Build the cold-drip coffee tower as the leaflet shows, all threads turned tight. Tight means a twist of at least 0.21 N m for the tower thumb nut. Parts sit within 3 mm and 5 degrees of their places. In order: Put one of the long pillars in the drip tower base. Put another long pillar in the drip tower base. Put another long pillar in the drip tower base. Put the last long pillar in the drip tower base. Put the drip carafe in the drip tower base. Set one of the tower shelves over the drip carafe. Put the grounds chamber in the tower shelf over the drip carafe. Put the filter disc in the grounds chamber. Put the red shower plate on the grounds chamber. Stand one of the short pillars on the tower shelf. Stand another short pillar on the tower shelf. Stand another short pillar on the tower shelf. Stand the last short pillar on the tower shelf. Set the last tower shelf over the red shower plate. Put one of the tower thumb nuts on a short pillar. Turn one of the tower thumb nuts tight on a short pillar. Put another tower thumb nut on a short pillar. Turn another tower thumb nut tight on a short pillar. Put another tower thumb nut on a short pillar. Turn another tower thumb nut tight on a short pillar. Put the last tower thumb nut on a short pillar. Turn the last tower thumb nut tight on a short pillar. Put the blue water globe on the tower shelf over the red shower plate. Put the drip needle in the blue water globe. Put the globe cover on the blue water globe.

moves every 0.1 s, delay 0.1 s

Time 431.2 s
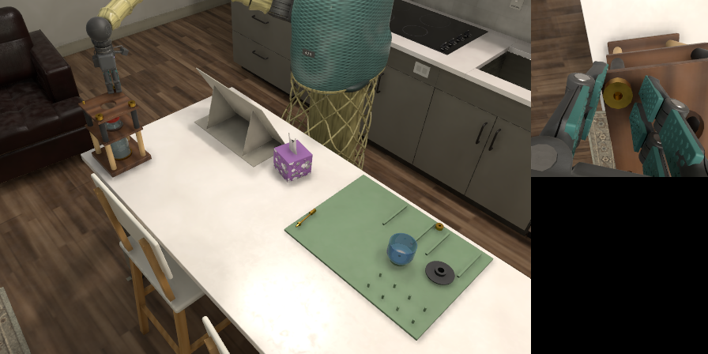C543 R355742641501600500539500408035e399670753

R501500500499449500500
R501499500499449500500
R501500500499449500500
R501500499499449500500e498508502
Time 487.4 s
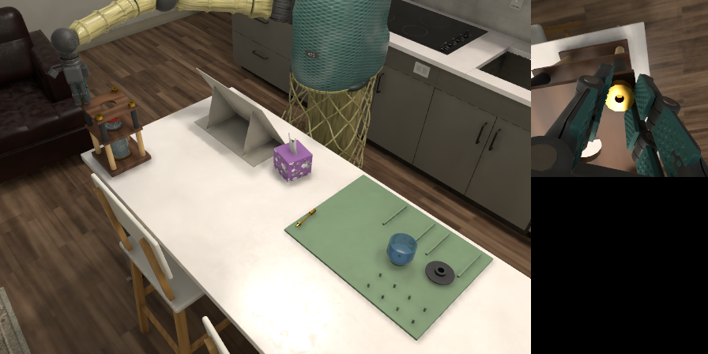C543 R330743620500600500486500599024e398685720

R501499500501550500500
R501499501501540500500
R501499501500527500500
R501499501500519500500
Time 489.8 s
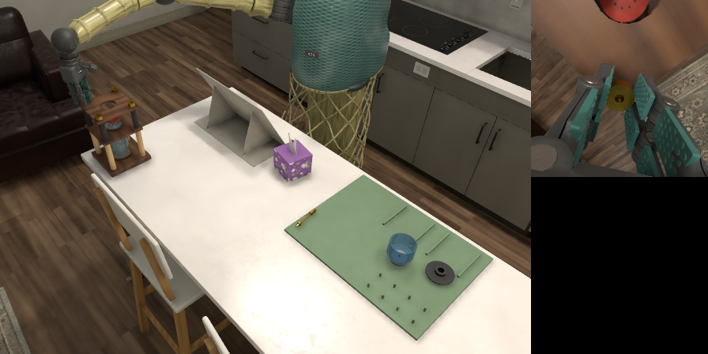C543 R330743620501600500468500405023e401677718

R501498500500516500500
R501498500500516500500
R501498499500525500500
R501498499500539500500
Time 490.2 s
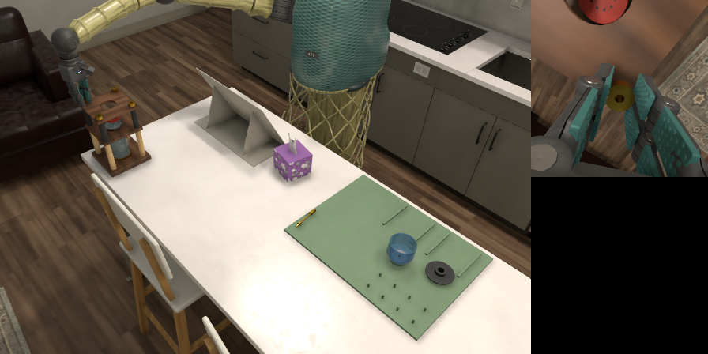C543 R330743620501600499444500417023e401676718

R501498499501547500500
R501498500501550500500
R501498500500551500500
R501498499500551500500
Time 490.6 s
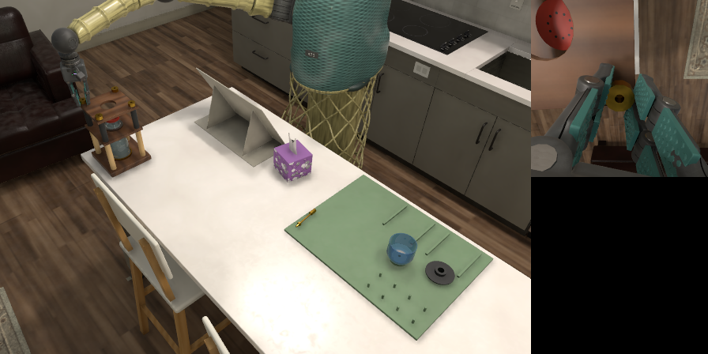C543 R330743620500600500403500474023e402674717

R501498499500544500500e508484491
R500498499500525500500
hold
hold
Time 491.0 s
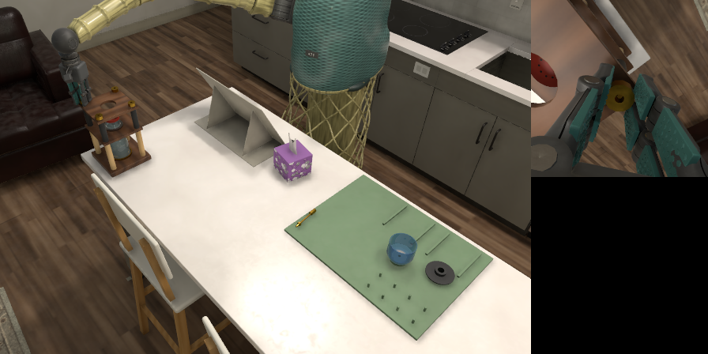C543 R330744620500600500403500525023e404670715

hold
R501499500500500500500
hold
hold
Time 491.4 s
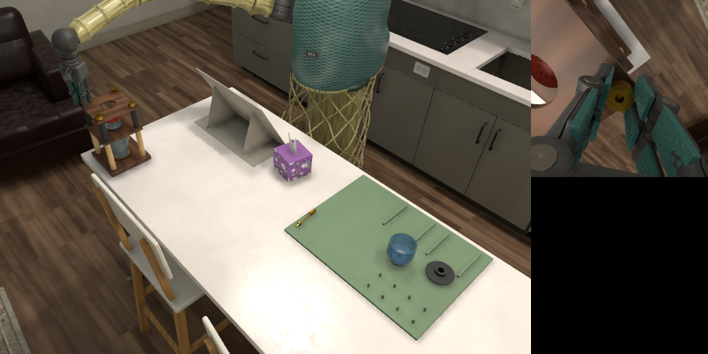C543 R330744620500600500403500526023e404669715

hold
R501498500500499500512
R501498499500498500500
R501498499500498500500
R501499500500495500500
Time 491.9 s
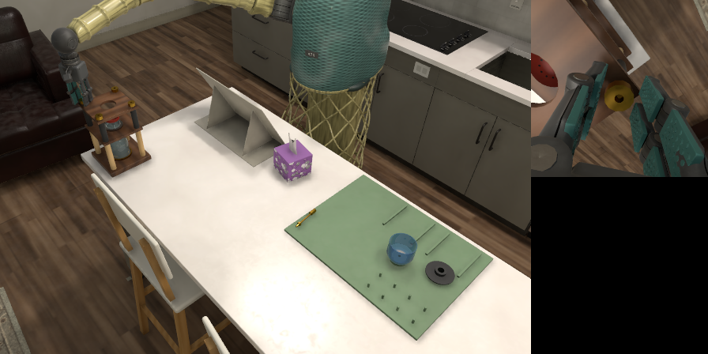C543 R330743620500600500403500524035e404669715

R501499500500479500500
R501500500500461500500
R501500500500452500500
R501499500500450500500
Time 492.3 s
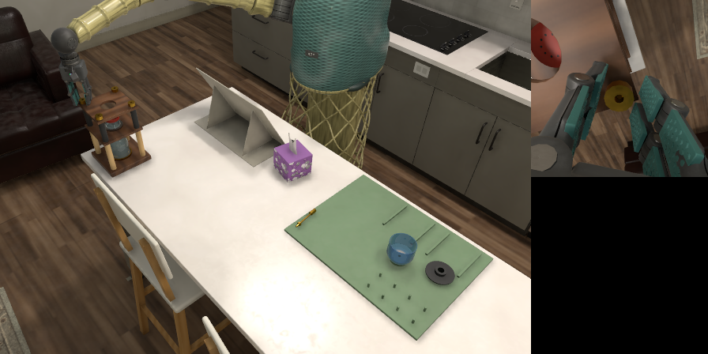C543 R330743620500600500401500483035e403671715

R501499500500449501500
R501499500500449501500
R502499500500449500500
R501500500500449500500
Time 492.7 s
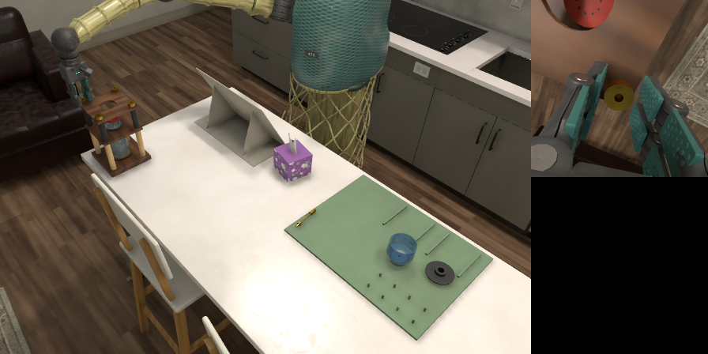C543 R330743620500600500442500419035e402673716

R500500500500450500500
R501499500500450500500
R501499500500449500500
R501499500500449500500
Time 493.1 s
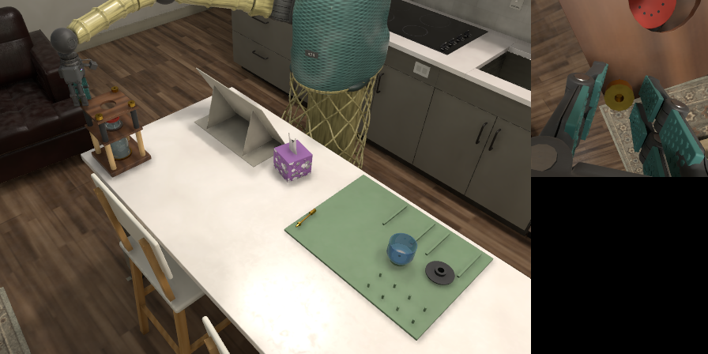C543 R330743620501600500515500401035e401676717

R501499500499449500500
R501499500499449500500
R501499500500449500500
R501500500500449500500
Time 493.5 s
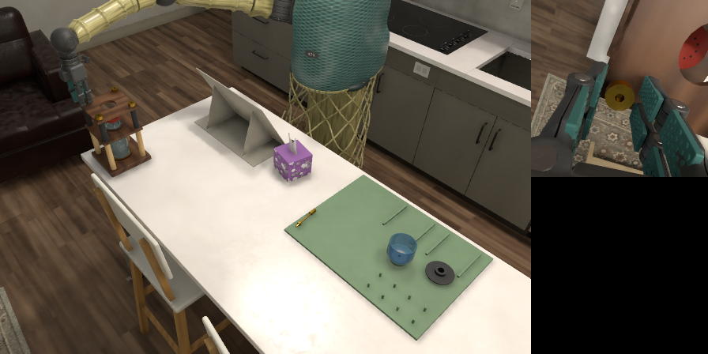C543 R330743620501600500581499441035e400678718

R501500500500449500500
R501499501500450501500
R501498500500450501500
R501499500500449500500
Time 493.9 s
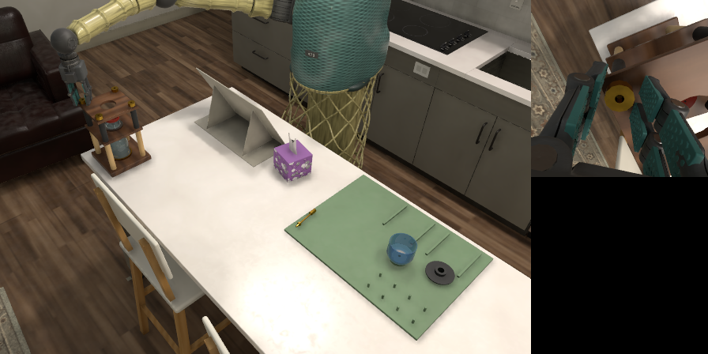C543 R330743620500600501599500514035e400680718

R502500500500449500500
R501500500500449500500
R501499500500449500500
R501499499500449500500
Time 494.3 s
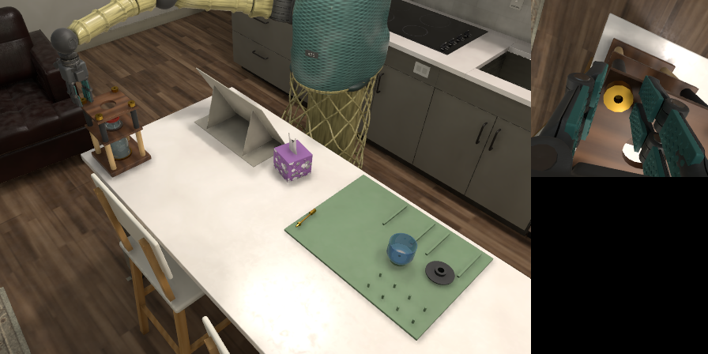C543 R330743621500600501560499580035e399682719

R501499500500449500500
R501499500500449500500
R501499500500449500500
R501500500500453500500
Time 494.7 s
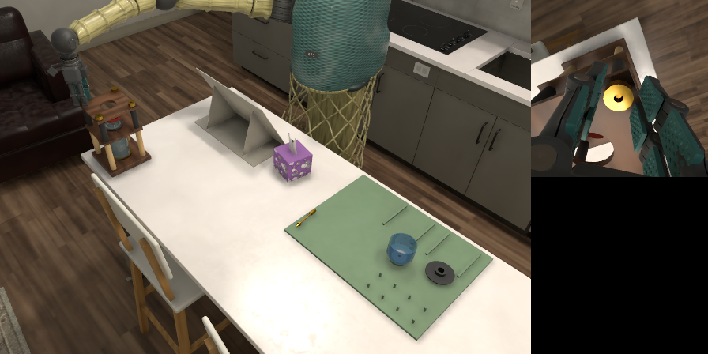C543 R330743620500600501486499599035e399683719

R501500500500471500500
hold
hold
R502499500500500500465
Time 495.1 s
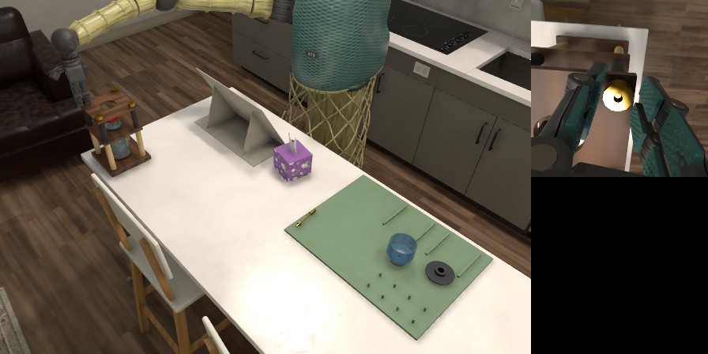C543 R330743621500600501452499588035e399684719

hold
hold
R501499500
hold
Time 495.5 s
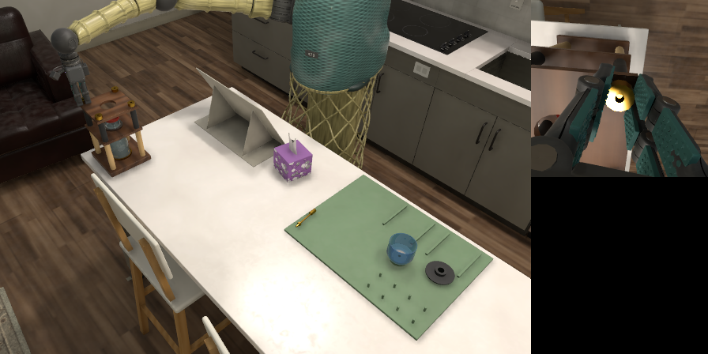C543 R330743621500600501452499588023e399684720

hold
R501499500500522500500
R501499500500544500500
R502499500500550500500
R502499500500550500500
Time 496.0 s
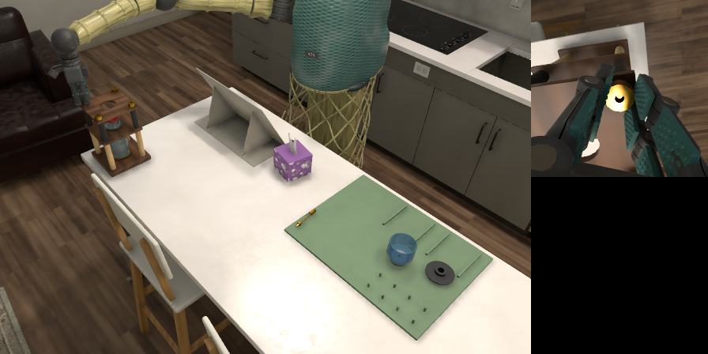C543 R330743621500600501483499599023e399683719

R502499500500551500500
R502499500500551500500
R502499500500551500500
R502499500500551500500
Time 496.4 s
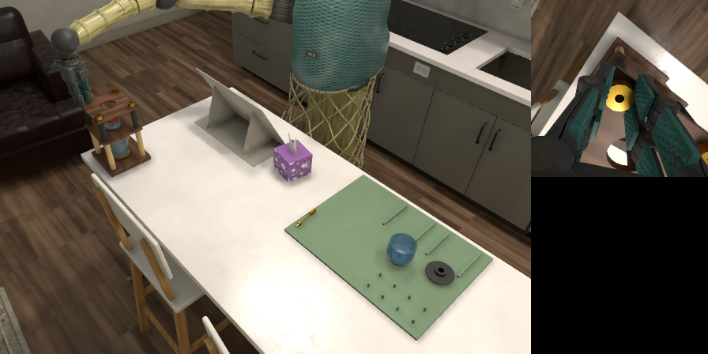C543 R330743621500600501557499582023e399682719

R502499500500551500500
R502499500500551500500
R502499500500551500500
R503499500500551500500
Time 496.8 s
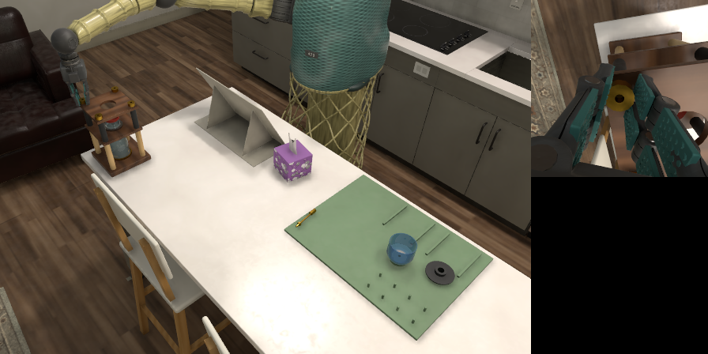C543 R330743621500600501598500518023e400680719

R503499500500551499500
R503499500500551499500
R503499500500551499500
R503499500500551499500
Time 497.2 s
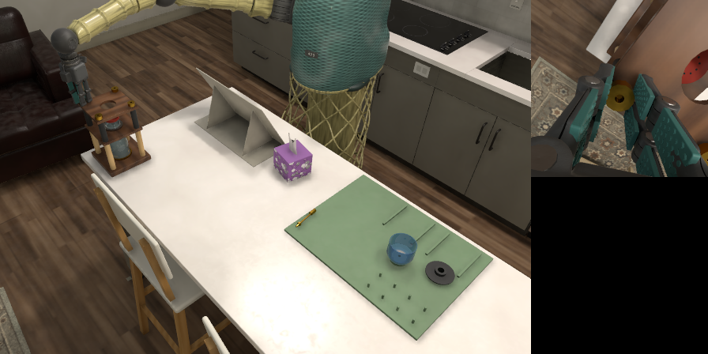C543 R330743621500600500582500443023e400679719

R503499500500551499500
R503499499500551499500
R503498499500551499500
R503498499500551499500
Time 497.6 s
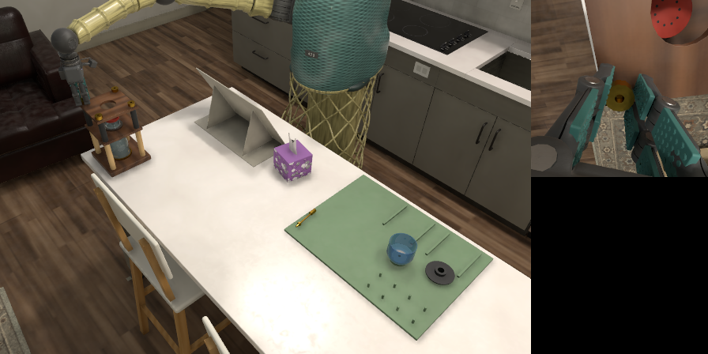C543 R330743621500600500518500402023e401677718

R503498499500551500500
R503498499500551500500
R503498499500551500500
R504498499500549500500e503491497
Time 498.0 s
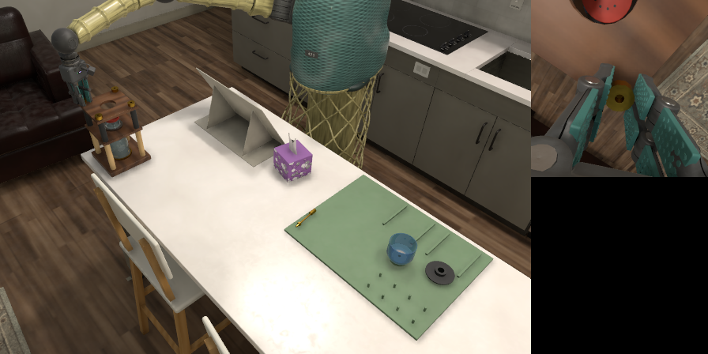C543 R330744621500600500444500417023e401674718

R503498499500537499500e504492496
R503498499500524499500
R504498499500518500500
R504498499500516500500
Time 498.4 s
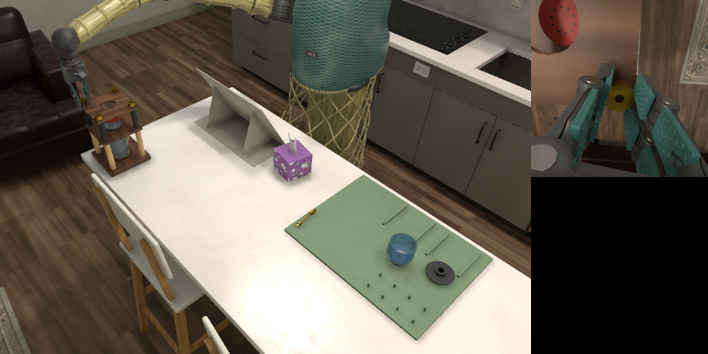C543 R330744621500600500408500461023e403672716

R503498499500516500500
R504498499500519500500
R504498499500531500500
R504498499500541499500
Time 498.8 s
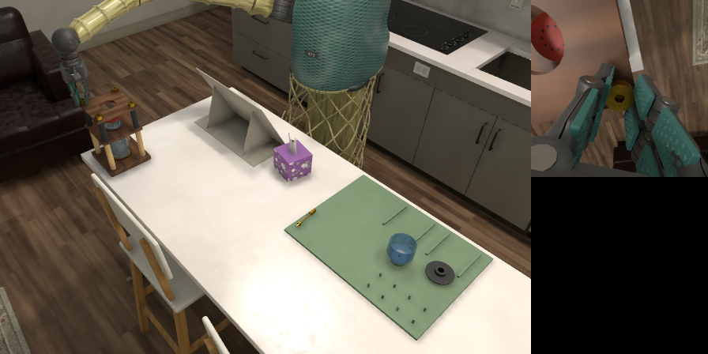C543 R330744621500600500401500487023e403671716

R504498499500528499500
R504498499500510500500
hold
hold
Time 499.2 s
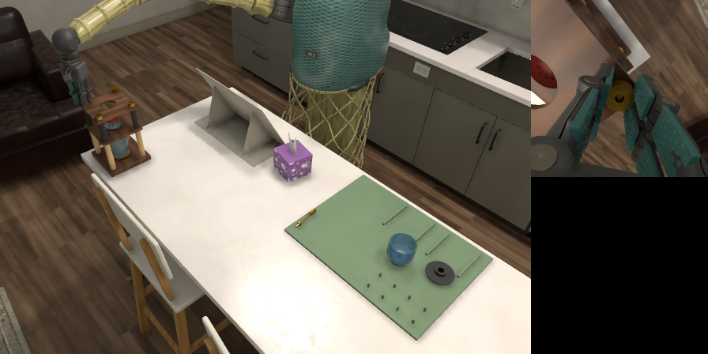C543 R330744621499600500404499527023e404669715

R502498500500500500500
hold
hold
hold
R502499500500500500500
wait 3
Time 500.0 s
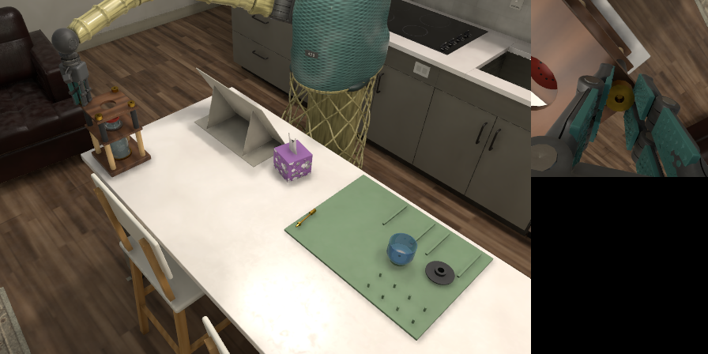C543 R330744621499600500404499529023e404669715

R502498500500499500512
R503498500500498500500
R503498499500497500500
hold
R501499500500495500500
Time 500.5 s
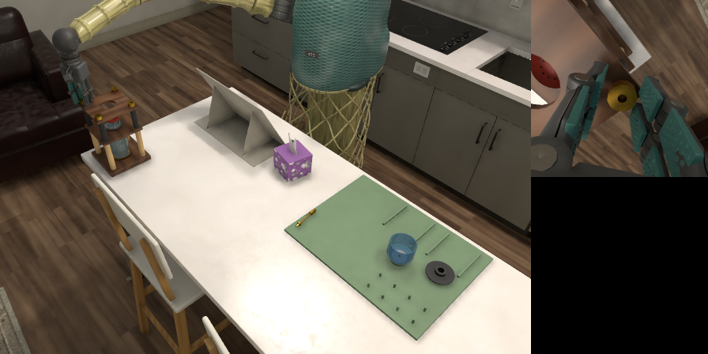C543 R331743620500600500404500526035e404669715

R501500500500478500500
R501499500500460500500
R500499500500451500500
R501500500500449500500
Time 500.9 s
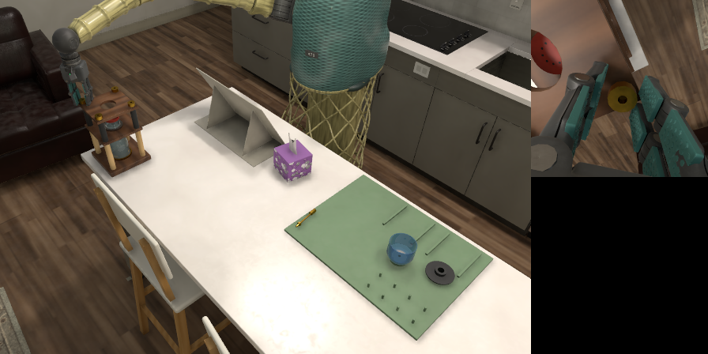C543 R331743620500600500400500494035e403670716

R501500500500449500500
R501499500500448500500
R501499500500448500500
R501500500500449500500
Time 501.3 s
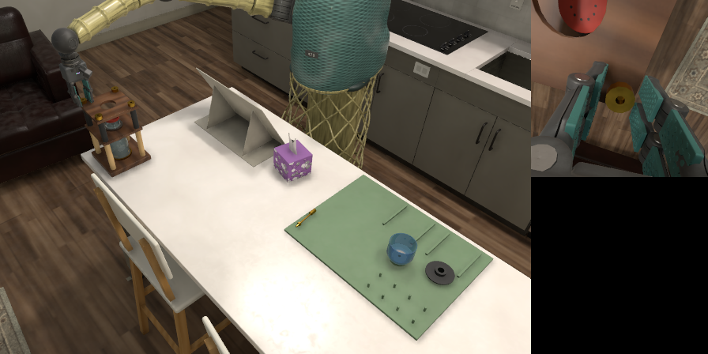C543 R331743620500600500434500425035e402673717

R501499500500449500500
R501499500499448500500
R501500500499448500500
R501500500500448501500
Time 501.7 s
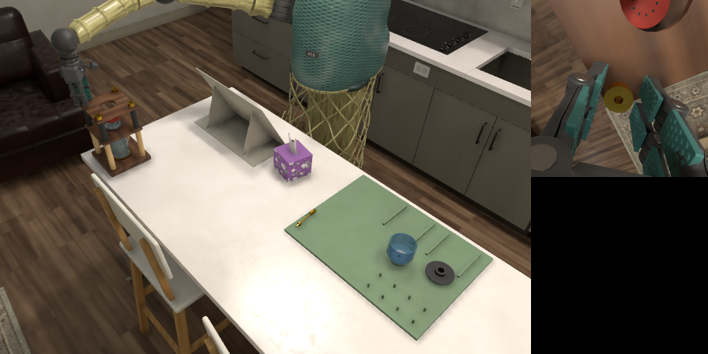C543 R330743621501600500507500400035e401676718

R501499499500449501500
R501499499500449500500
R501499500500448500500
R500499501500448500500
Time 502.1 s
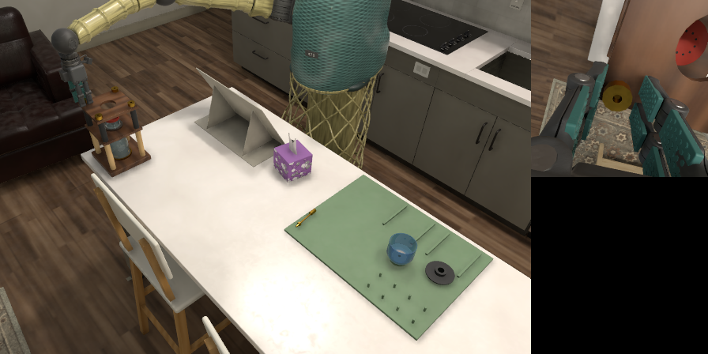C543 R330743620501600501576500435035e400678718

R500500500500449500500
R501500500500449500500
R501499500500448500500
R501498500500448500500
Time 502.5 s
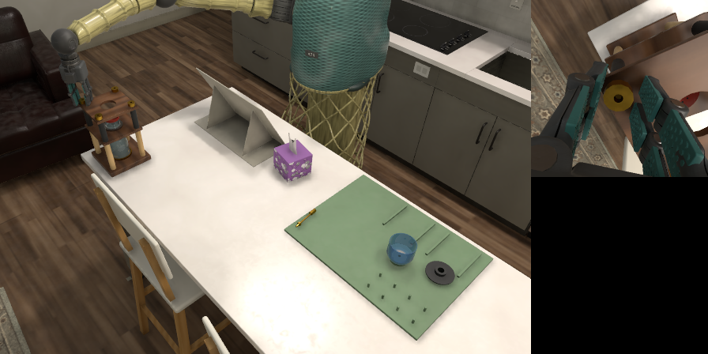C543 R330744621500600501600499508035e400680719

R501499500500448500500
R501500500500449500500
R501500500500449500500
R501499499500448500500
